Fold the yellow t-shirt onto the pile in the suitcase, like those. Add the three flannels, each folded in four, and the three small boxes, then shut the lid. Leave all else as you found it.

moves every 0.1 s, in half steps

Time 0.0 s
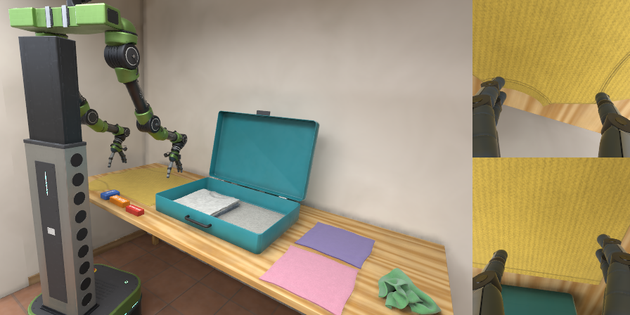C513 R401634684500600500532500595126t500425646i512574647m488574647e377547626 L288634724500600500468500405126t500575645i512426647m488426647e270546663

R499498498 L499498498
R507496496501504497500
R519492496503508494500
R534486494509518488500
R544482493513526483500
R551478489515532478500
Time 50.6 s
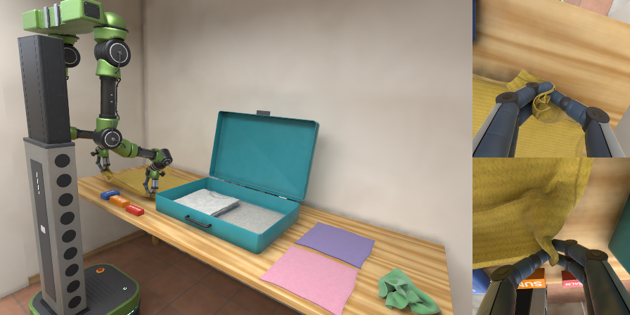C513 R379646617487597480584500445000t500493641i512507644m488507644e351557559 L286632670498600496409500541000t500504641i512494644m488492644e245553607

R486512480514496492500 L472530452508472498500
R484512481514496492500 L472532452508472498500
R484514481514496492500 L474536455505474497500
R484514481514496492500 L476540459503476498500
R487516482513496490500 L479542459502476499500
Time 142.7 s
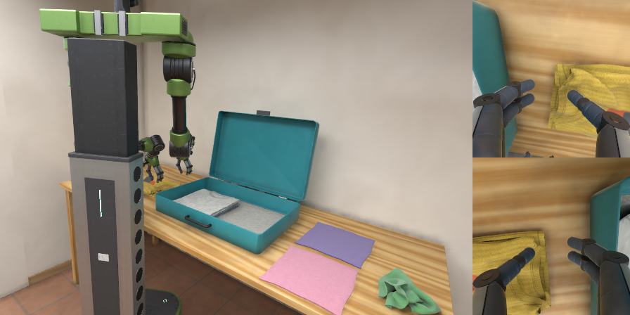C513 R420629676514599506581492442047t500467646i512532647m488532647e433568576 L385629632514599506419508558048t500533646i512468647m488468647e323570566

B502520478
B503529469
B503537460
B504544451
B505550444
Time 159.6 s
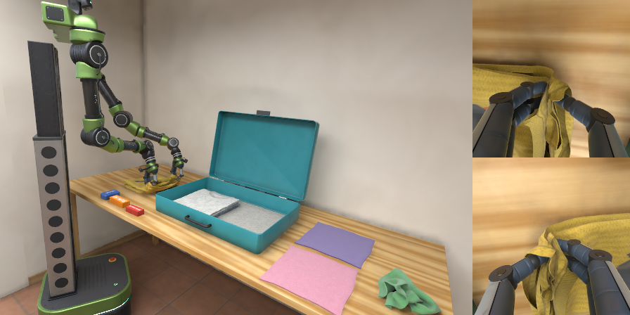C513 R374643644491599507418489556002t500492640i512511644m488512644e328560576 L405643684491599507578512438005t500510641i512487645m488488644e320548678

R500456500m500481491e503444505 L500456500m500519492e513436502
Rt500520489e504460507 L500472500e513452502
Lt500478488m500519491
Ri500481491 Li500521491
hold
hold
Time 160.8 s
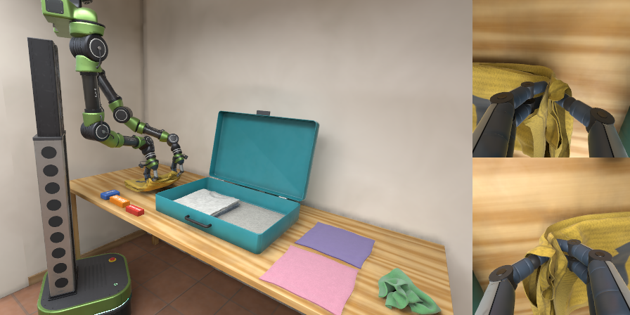C513 R375637644493600506418491556002t500492640i512511644m488511644e328553576 L406637684493600506578509439005t500510641i512487645m488489645e320541679

R504460495494496478500 L492460502490496483500
R507454496492496475500 L493454504488494479500
R509450495491496473500 L493450504486494480500
R509448495491496473500 L494448506486494480500
R509448495491496473500 L494448506486494480500
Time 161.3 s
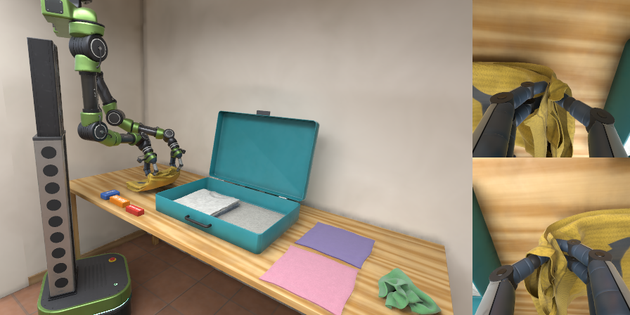C513 R377628643510600500416508554002t500492640i512511644m488511644e327553574 L405628685506600498581494442005t500510641i512487645m488489645e308546678

R510448494491496473500 L494448506485494479500
R510446494491496473500 L493448504487494478500
R509444495491494473500 L492444507487494478500
R509444495491494473500 L490444506488494479500
R508442498491492473500 L487442510488492479500
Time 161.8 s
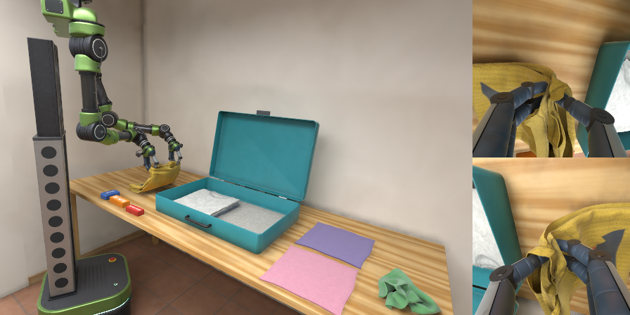C513 R379617642528596495417526549002t500492640i512511644m488511644e326553571 L404617686520597489581477446005t500510641i512487645m488489645e298550678

R509440499492490475500 L485440511491492480500
R508438502492488475500t500520489 L484438512492490479500
R506438503492488475500 L482436513493488481500
R506436503492488475500 L483436515493488481500
R506436503492488475500i500481491m500481491 L483434515493488481500
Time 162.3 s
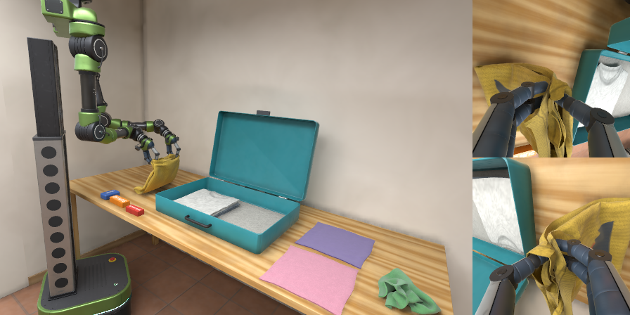C513 R382605642544590493419543541002t500492641i512511644m488511644e326553569 L402605688534593486581464453004t500510641i512488645m488489645e288552676

R506436503492486475500 L481436516493488481500
R507436505492486475500 L479436515493488481500
R506438506493484476500 L475438517495486480500
R507440508494484478500 L472440516497486479500
R506444510494482478500 L469442518499484478500
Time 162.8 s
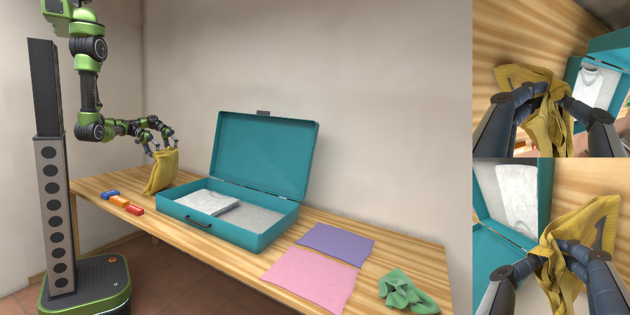C513 R384593643558581494424557530002t500492641i512511644m488511644e326553567 L398593692547587486579452462004t500510641i512488645m488489645e279553673

R507444512493480481500 L467444519499484478500
R507446512493480481500 L465446520501482478500
R507446512493480481500 L465446520501482478500
R506448515493478481500 L465446520501482478500
R506446515495478480500 L465446520500482477500
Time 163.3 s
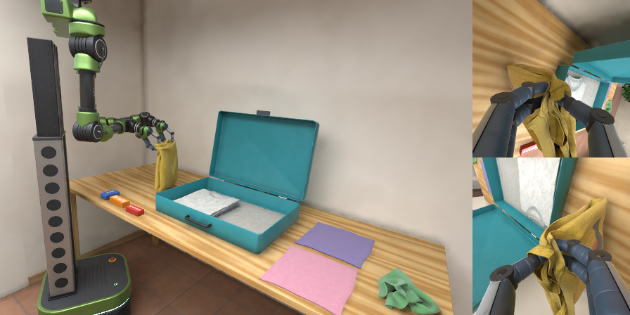C513 R386582647568573499428567517002t500492641i512511644m488511644e326552565 L392582696560579493575440471004t500510641i512488645m488489645e268553668

R506448515495478480500 L464448521502482476500
R505450516495478480500 L463450519503482477500
R504454519494478482500 L460454519505482481500m500519491
R503456521496476486500 L459458517506480483500
R502458524497474488500 L456460516507478484500
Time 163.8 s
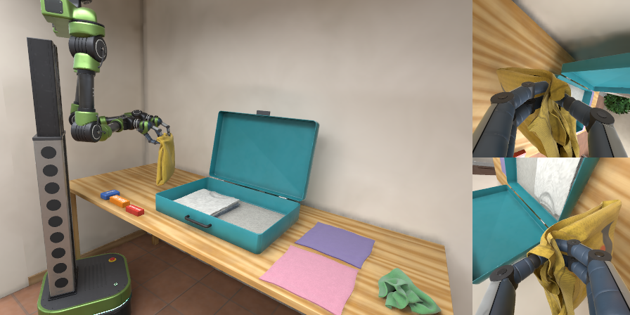C513 R387573651576565507435576504002t500492641i512511644m488511644e326552562 L385573701571570503569431479004t500510641i512488645m488489645e258551662

R503462526500472488500 L455462515508476486500
R502464527500472488500 L454464516509476488500
R502464527500472488500 L454464516509476488500
R502464527499472491500 L454466516509476488500
R503464529499472491500 L454466516509476488500
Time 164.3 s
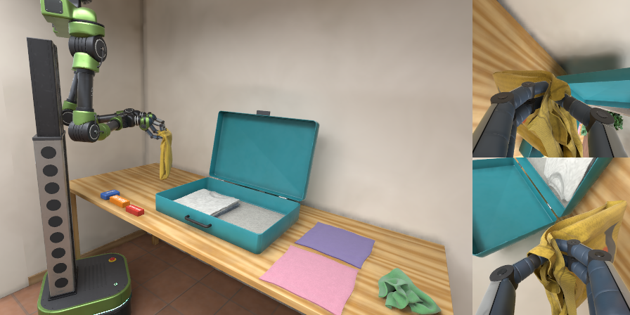C513 R388566657577560521440580492001t500492641i512511644m488511644e326551558 L376566705575564518566426485004t500510641i512488645m488489644e248548657

R503464529499472491500 L455466517509476488500
R503464529500472488500 L456464516509476488500
R502466527500474488500 L458466515509476488500
R503468526500474488500 L460468514508476486500
R501470522499476491500 L463470512507478489500
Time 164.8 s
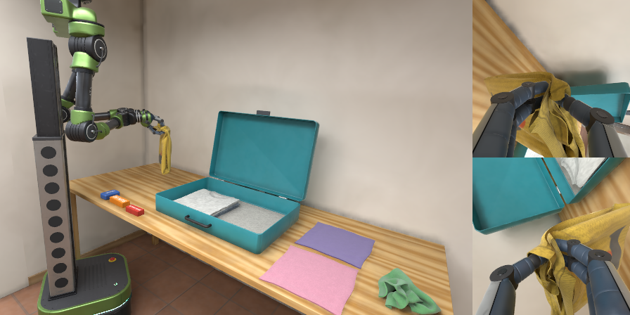C513 R389559663576555535448584481001t500492641i512511644m488511644e325551555 L368559708576556534561422491004t500510641i512488645m488490644e238544653

R500474521500480493500 L468474512507482492500
R501482513 L476482507504488495500
R500490507
L494496501
hold
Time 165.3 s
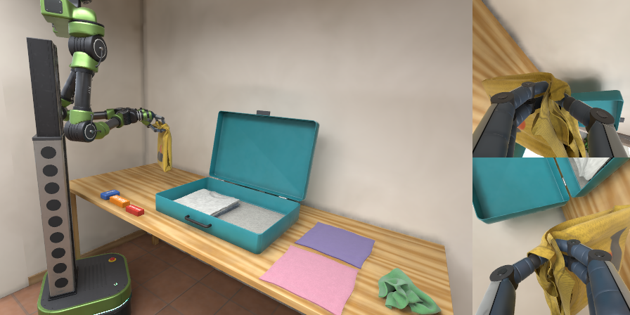C513 R389556665575553540452585478001t500493641i512511644m488511644e324551554 L365557710575553540560420493004t500510641i512488645m488490644e234541653

hold
hold
hold
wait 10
B500496502
B499490504
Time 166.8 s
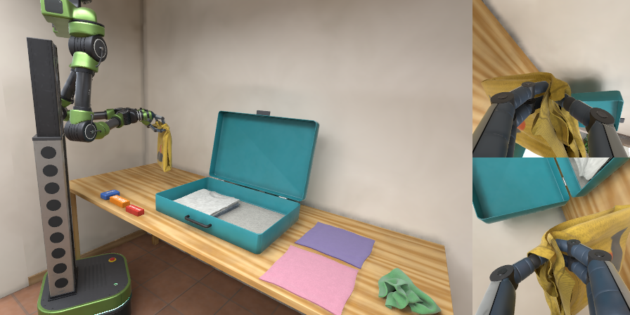C513 R389556665575553540452585478001t500493641i512511644m488511644e324551554 L364557710575553540560420494004t500510641i512488645m488490644e234541652

B499483506
B498478508
B498472510
B498466512
B498461514
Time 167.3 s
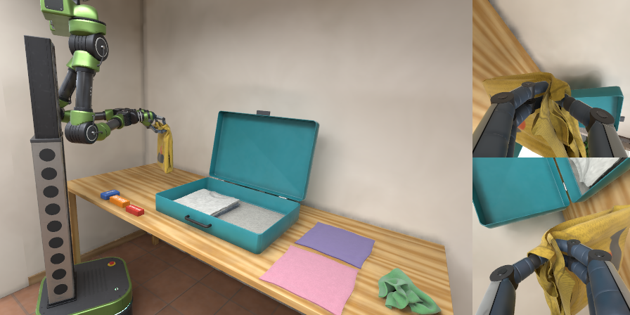C513 R393556655573553543453585476001t500493641i512511644m488511644e331551544 L367557699573553543560420496004t500510641i512488645m488490644e238541639

B497457516
B497452517
B497447519
B497443521
B496440522
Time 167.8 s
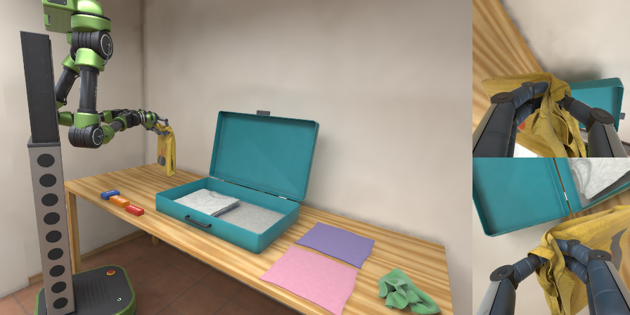C513 R402556639570553548454585473001t500493641i512511644m488511644e347551524 L373557681570553548560420500004t500510641i512488645m488490644e248541613

Lt500478488 B496436523
B496433524
B497431525
B497430526
B496429526
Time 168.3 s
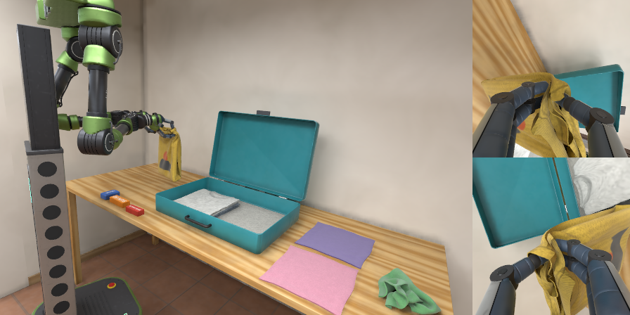C513 R415556617565553554457585469001t500493641i512511644m488511644e371551498 L382557656565553554560420505004t500510641i512488645m488489645e264541578

B496428527
B496427527
B496427526
B496428526
B497430526
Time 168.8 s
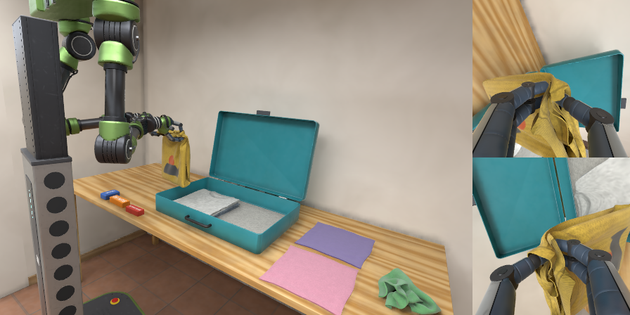C513 R432556595560553560460585465001t500493641i512511644m488511644e399551473 L395556631560553560559420511004t500509641i512488645m488489645e285541542

B497431525
B496433524
B496436523
B497440522
B497443521
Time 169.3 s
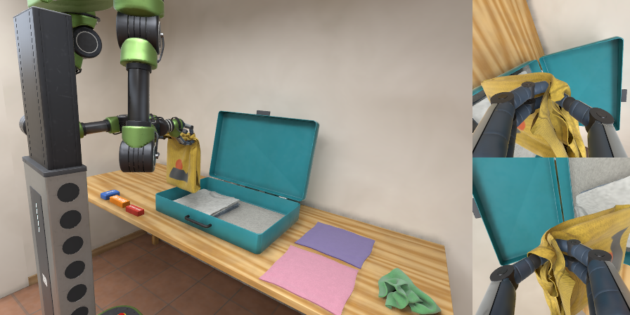C513 R448556578554553565463585462001t500493641i512511644m488511644e426551453 L409556610554553565558420516004t500509641i512488645m488489645e306541511

Lt500478488 B497447520
B497451518
B497456516
B497461514
B498467512
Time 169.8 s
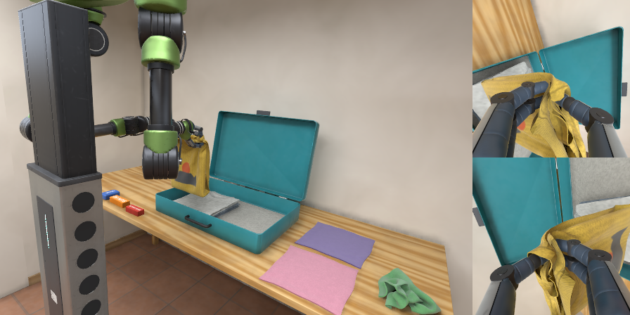C513 R460556566550553568466585460001t500493641i512511644m488511644e447551439 L419556596550553568557420520004t500509641i512488645m488489645e324541490

B498472510
Li500521490 B498477508
B499483506
B500490504
B500496502
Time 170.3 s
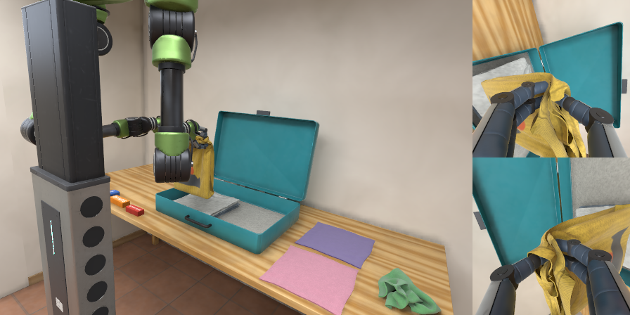C513 R466556562548553570467585459001t500493641i512511644m488511644e456551434 L424556591549553570557420521003t500509641i512488645m488489645e332541482

hold
hold
hold
hold
hold
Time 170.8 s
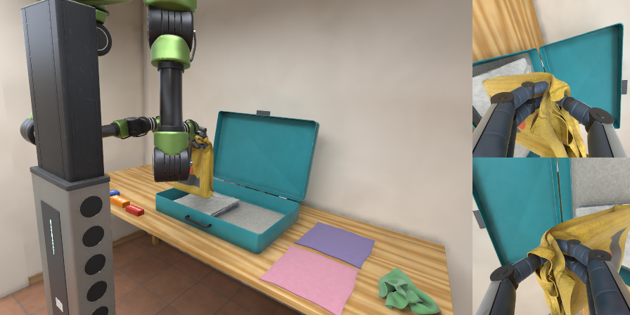C513 R465556563549553570467585459001t500493641i512511644m488511644e457551434 L423557592549553570556420521003t500509641i512488645m488489645e332541481

hold
hold
hold
hold
hold
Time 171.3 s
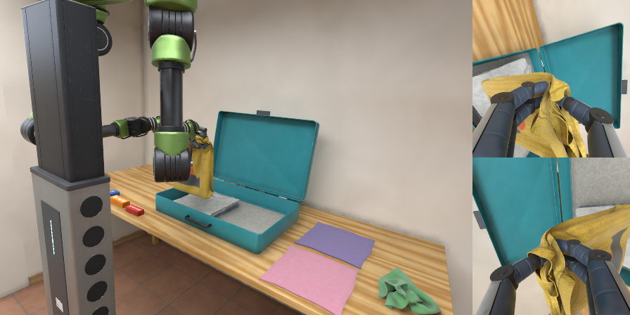C513 R465556562549553570467585459001t500493641i512511644m488511644e457551434 L423557591549553570556420521003t500509641i512488645m488489645e332541481

hold
hold
R495500499498500501500 L495498496498500501500
R489500497497498502500 L490498494497498502500
R484500496495498503500m500481491 L485498495495498503500
R484500496495498503500 L484498496
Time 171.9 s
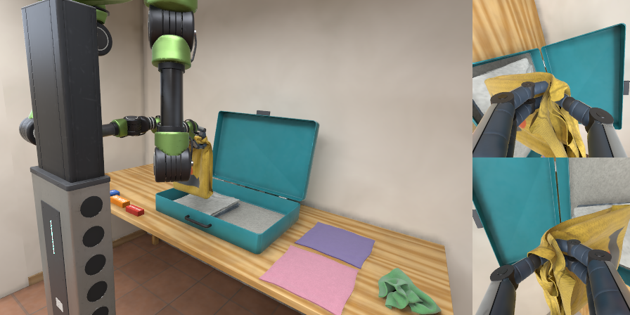C513 R463557562547555569466584457001t500493641i512511644m488511645e457551434 L422557591548555569557421523003t500509641i512488645m488489645e332541481

R486500496 L486498496497498502500
Ri500480491
hold
hold
hold
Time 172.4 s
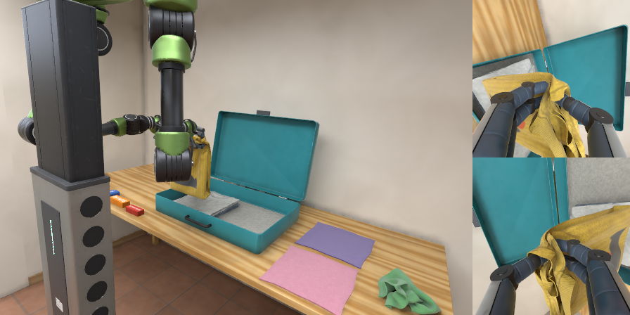C513 R462557562547556568466583456001t500493641i512511645m488511645e457551435 L420557591547556569558422524003t500509641i512488645m488489645e332540479

Rt500520489
hold
hold
Rt500520488
R501500497m500480490 L499500498
R501510497e499510498 L499510498e500510500
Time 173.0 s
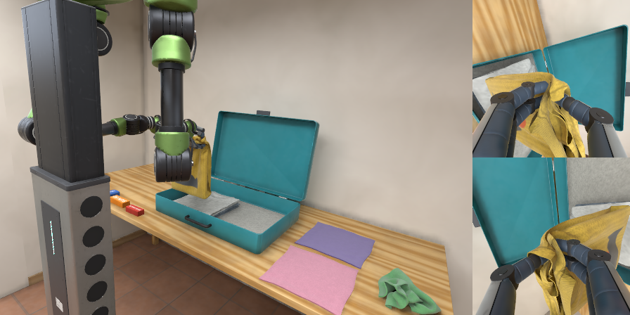C513 R462557562547556568466583456001t500493641i512511645m488511645e457551435 L420557591547556569558422524003t500509641i512488645m488489645e332540479

R501524497e499526498 L499524498e500526500
R499544498e500542500 L499544498e500544500
R500560500e499552498 L499560498e500554500
R500568500e501556497 L499568498e502556499
R500564500e499556498 L499564498e502556499
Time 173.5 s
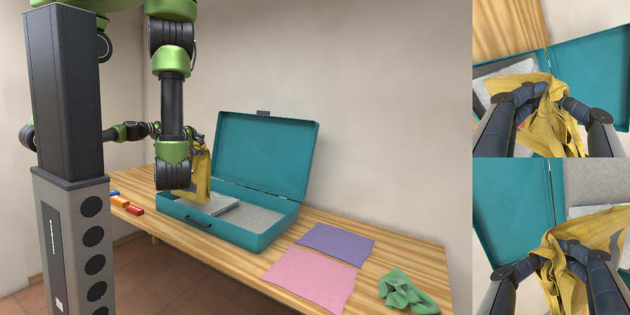C513 R462565562547556568466583456001t500493641i512511645m488511645e457558435 L420565591547556569558422524003t500509641i512488645m488489645e332548479

R499558498e499556498 L500558500e500556500
R499554498e500556500 L500554500e500556500
R499554498e500556500 L499554498e500556500
R499554498e500556500 L499554498e500556500
R499552498e500556500 L499552498e500556500
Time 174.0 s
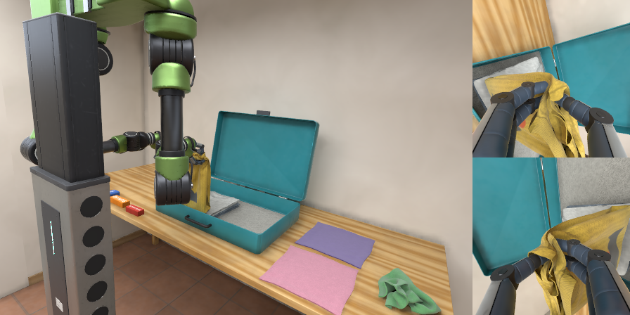C513 R462577562547556568466583456001t500493641i512511645m488511645e457569435 L420577591547556569558422524003t500509641i512488645m488489645e332559479

R499542498e500556500 L499542498e500556500
R499526498e500542500 L499528498e500542500
hold
hold
hold
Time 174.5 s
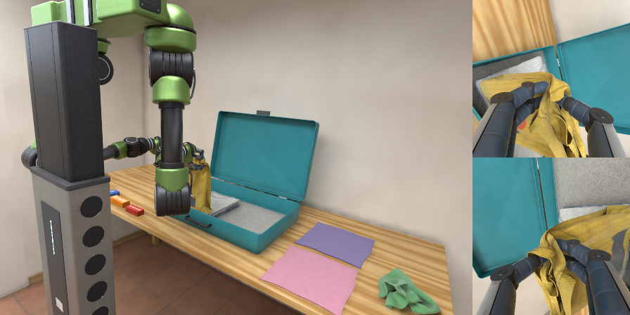C513 R462582562547556568466583456001t500493641i512511645m488511645e457577435 L420582591547556569558422524003t500509641i512488645m488489645e332566479

R502502499
hold
hold
hold
hold
hold
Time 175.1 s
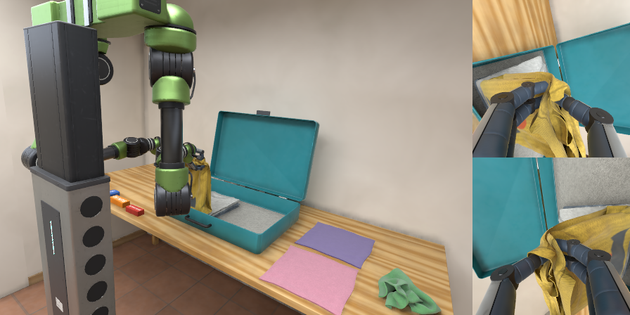C513 R462582562547556568466583456001t500493641i512511645m488511645e457577435 L420582591547556569558422524003t500509641i512488645m488489645e332566479

hold
R503504505497500502500 L506502506497502502500
R507508512494500506500 L510506513494502506500
R512512521489500509500 L515512521489502509500
R517516525485500511500 L518516527484500512500
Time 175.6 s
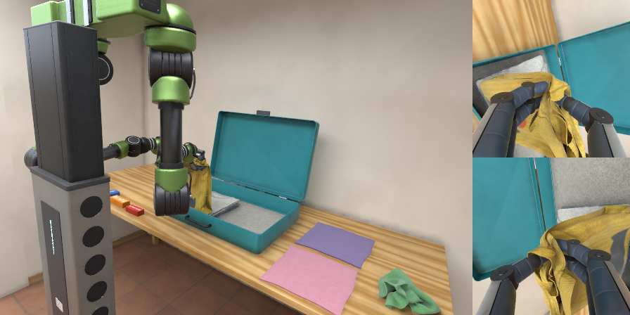C513 R463584563546559567464581454001t500493641i512511645m488511645e456577436 L421583592546558567560424525003t500509641i512488645m488489645e334568481

R520520530484498512500 L520520530482498513500
R522522534484498512500 L520522535483498510500m500520490
R523522535485500511500 L520522535484498509500
R525522534484500509500 L521522536484498509500t500478488
R525522534486500508500 L523522535485500511500
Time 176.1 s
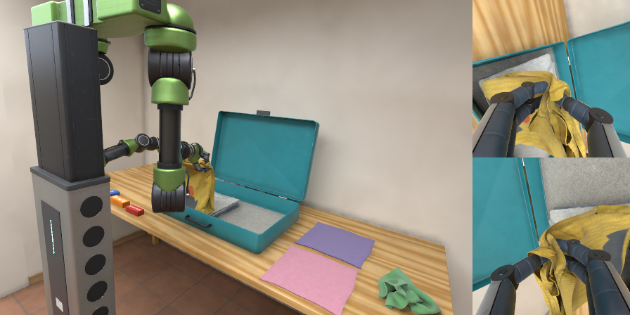C513 R467588570541569560458572445001t500493641i512511645m488511645e453578443 L426588598541569560565432534003t500508641i512487645m488489645e341573490

R526522533486500508500 L526522536487500510500
R526522536487500510500 L526524536487500510500
R526522536487500510500 L525524534486500508500
R525522534487500510500 L525524534486500508500
R525524534488500507500 L525524534488500507500
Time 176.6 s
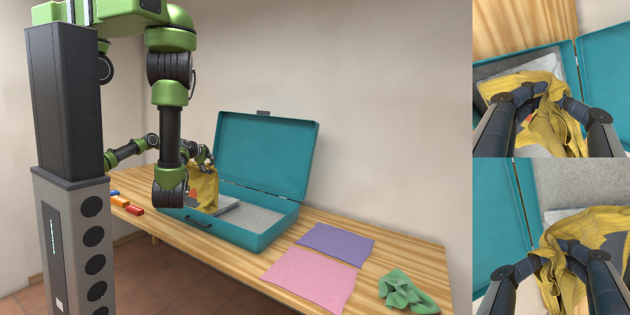C513 R472593577536577553454564439001t500493641i512511645m488511645e451579452 L431593606537577553569440540003t500508641i512487645m488489645e348576500

R524524533488500507500 L524524533489500509500
R524524533490500506500 L524524533489500509500
R524524533491500508500 L524524533488500507500
R525526532491500508500 L524526533488500507500
R524526533489500509500 L524526533488500507500
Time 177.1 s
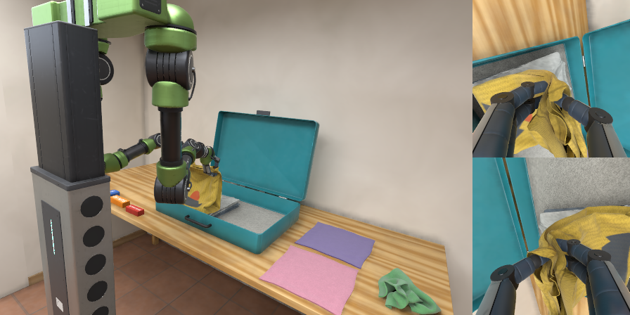C513 R477599584532582547451557434000t500494640i512511645m488511645e451578461 L435599612532582547572447544003t500508641i512487646m488489645e355578510

R524526533488500507500 L524524533491500508500
R523524531488500507500 L524524533491500508500
R522524529490500506500 L523522531491498508500
R520520526491500505500 L520520526490498506500
R518516522494500506500 L518516522491500505500
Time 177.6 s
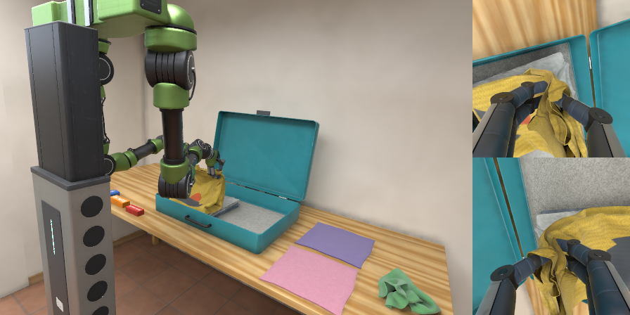C513 R482604590528587541448549430000t500494640i512511645m488511645e452577470 L440604619528587541575454548003t500508641i512487646m488489645e362579519

R513510514 L513512514
L506506506i500523489
hold
hold
R499498498
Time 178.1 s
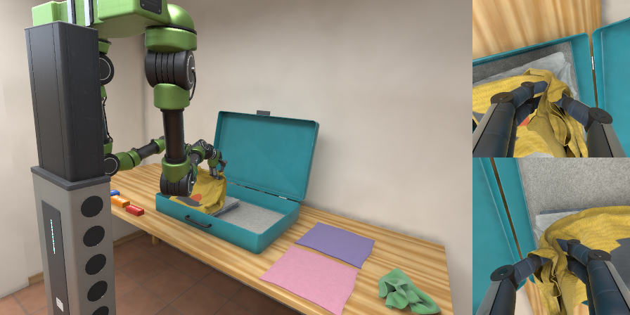C513 R483605592526588539447547429000t500494640i512511645m488511645e452577472 L442605621526588539576456549003t500508641i512487646m488489645e364578521

hold
hold
hold
hold
L501498497
hold
hold
hold
hold
hold
hold
hold
L499498498
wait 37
R504502502498500501500 L504500502
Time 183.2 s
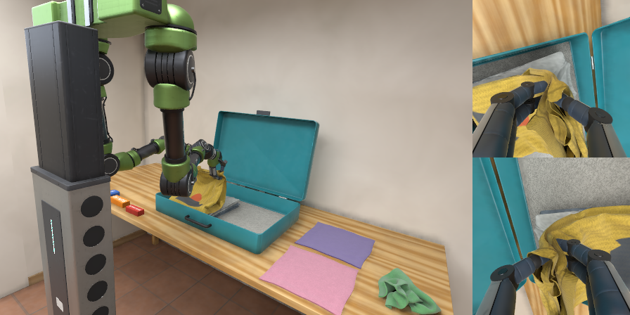C513 R483605592526588539447547429000t500494640i512511645m488511645e452577472 L442605621527588539576456549003t500508641i512487646m488489645e364578521

R507506508497500502500 L507504508498500501500
R512510516495500503500 L512510516497500502500
R516514523495500503500 L516514523493498504500
R518516527493500504500 L518516527493498504500
R520518526493500504500 L519516528493500504500
